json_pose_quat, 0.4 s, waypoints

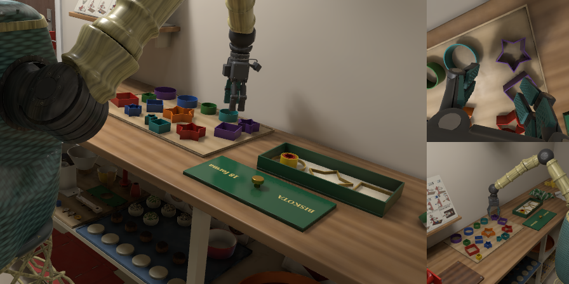R 795 -261 98, 0 0 -100, -79 -61 0, 73. Base. Camera -546 -835 533, 84 40 -37, 46 -88 9
{"arm": {"position": [0.795, -0.261, 0.098], "rotation": [0.001, -0.897, 0.442, 0.003], "gripper": 0.073}, "base": [0.000, 0.000, 0.000]}

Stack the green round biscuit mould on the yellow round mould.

{"arm": {"position": [0.885, -0.124, 0.081], "rotation": [0.004, -0.798, 0.602, 0.002]}}
